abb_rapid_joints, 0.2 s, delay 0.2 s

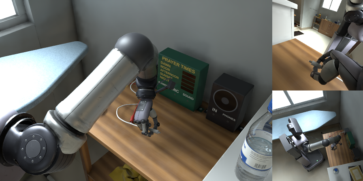R joints 131 27 9 95 140 88 43, 366 -314 812, -14 -48 -86, -96 29 0, 2, tips 15 28 90, 15 49 91, 5 37 53, -8 36 48. Torso joints 645. Base. Camera -206 -471 1473, 73 28 -63, 34 -94 -1
MoveAbsJ [131.0,27.1,8.7,94.7,140.4,88.0,42.8], vmax, fine, tool0;
g_MoveTo 2.1;
Set_thumb [14.7,28.5,90.3];
Set_index [15.3,49.0,91.1];
Set_middle [5.5,37.4,53.1];
Set_ring [-8.4,35.7,47.5];
Set_torso [645.2];
Set_base [0.0,0.0,0.0];

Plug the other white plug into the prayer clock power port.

MoveAbsJ [130.7,20.1,16.5,94.3,126.3,87.0,24.1], vmax, fine, tool0;
g_MoveTo 0.0;
Set_thumb [14.4,32.3,88.3];
Set_index [15.6,45.5,89.5];
Set_middle [5.5,37.5,53.1];
Set_ring [-8.4,35.2,47.9];
